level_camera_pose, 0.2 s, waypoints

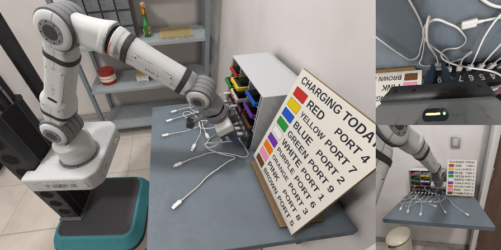R 134 471 457, 50 86 5, -11 0 99, 15. Camera 508, -3 66 75, 100 5 0
R534618364550586505489500599015

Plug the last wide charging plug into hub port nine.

R535618364550586505489500599000
